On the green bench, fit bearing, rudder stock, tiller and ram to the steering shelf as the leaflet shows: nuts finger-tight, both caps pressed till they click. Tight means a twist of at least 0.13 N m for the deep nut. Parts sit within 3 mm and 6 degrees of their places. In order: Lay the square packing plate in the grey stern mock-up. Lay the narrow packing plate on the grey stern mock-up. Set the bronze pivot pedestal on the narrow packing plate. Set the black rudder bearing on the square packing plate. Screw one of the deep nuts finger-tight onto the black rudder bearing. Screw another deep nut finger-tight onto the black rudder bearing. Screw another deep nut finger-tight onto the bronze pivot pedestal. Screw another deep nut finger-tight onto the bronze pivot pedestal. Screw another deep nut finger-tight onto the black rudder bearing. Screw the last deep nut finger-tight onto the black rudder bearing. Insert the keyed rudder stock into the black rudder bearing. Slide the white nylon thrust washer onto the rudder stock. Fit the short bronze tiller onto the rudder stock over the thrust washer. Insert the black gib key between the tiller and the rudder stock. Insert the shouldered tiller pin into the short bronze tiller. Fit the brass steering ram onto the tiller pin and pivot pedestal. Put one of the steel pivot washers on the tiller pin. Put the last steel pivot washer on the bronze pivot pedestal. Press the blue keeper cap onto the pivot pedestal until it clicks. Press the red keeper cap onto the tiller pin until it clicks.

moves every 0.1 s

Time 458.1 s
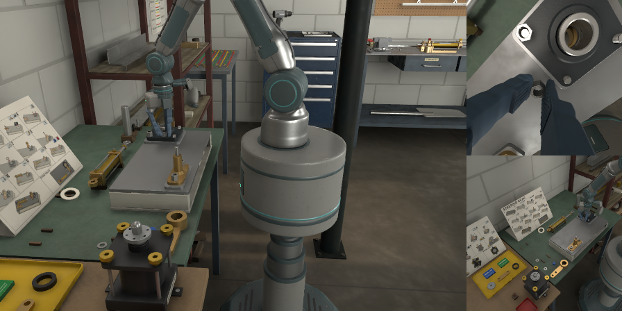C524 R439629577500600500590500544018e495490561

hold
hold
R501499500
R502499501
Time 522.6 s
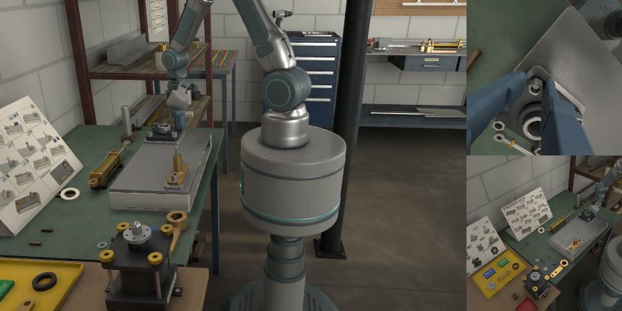C524 R448631605500600500546500411028e497491574

R506499503500443500500
R505501504500443500500
R504504504499442500500
R501504505499442500500
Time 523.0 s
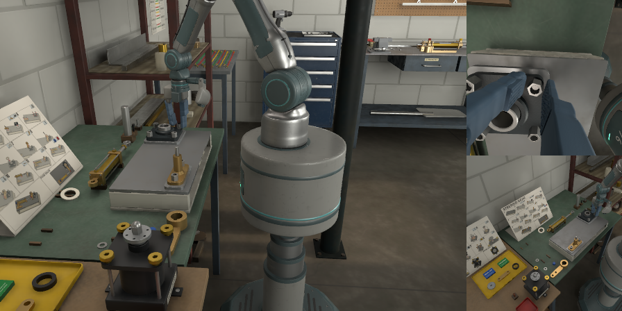C524 R449633607500600500598500479028e498492576

R498503504500447501472
R498501502500467500500
R500501499501488500500
R501500499
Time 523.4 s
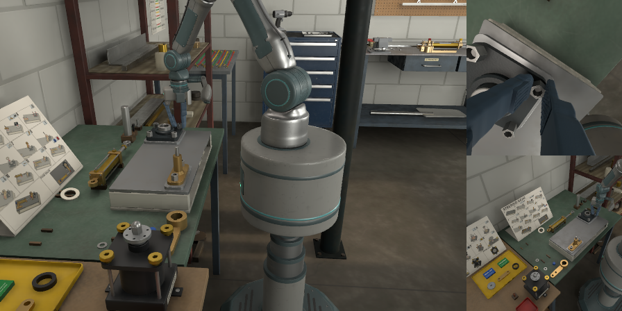C524 R448633609500600500598500520018e497493577

hold
R501500499500501500500
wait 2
R501500497500523500500
R501500495500546500500
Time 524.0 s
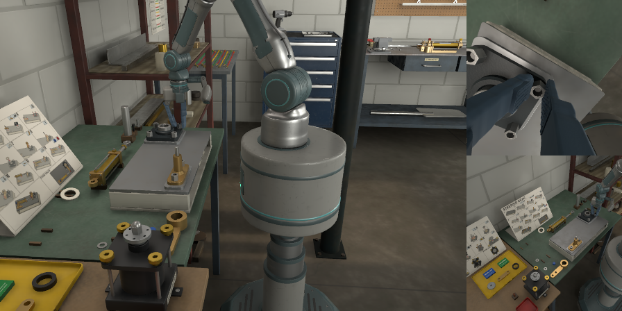C524 R448633608500600500600500506018e497493577

R501500495500555500500
R500500495501555500500
R499500495501555500500
R498500496500556500500
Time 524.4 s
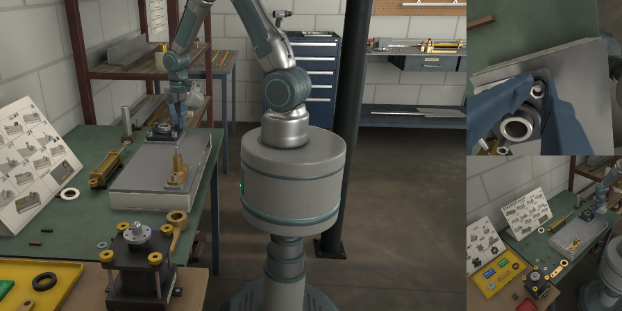C524 R448633607500600500573500432018e496492576

R497500497500556500500
R497500497501555500500
R497500498501555500500
R497500499501555500500
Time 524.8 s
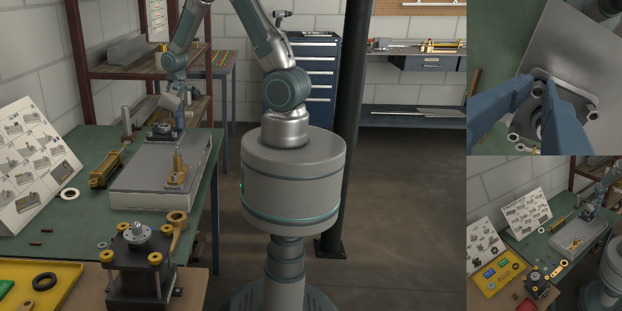C524 R446633606500600500499500400018e495493576

R497500500501555500500
R497500501501555499500
R497500502501555499500
R498500503501556499500
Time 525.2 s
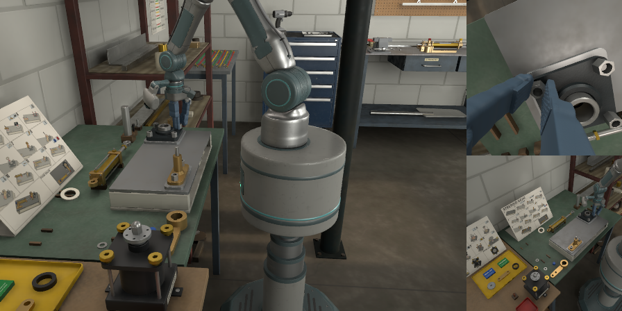C524 R445633606500600499426500432018e494494576

R499500503501556499500
R500500504501555499500
R501500504501555499500
R502500504501555498500
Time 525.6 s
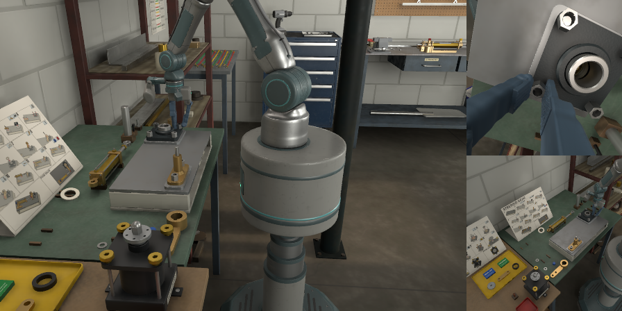C524 R444633608499600499400499509018e494494577

R503500504501555498500
R503500503501555498500
R504500503501555498500
R505500502500555498500
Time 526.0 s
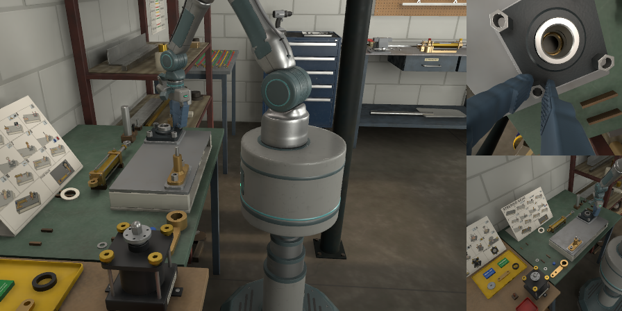C524 R444633609499600499431500572018e495494578

R506500501500555498500
R506500500500552498500
R504499500500533498500
hold
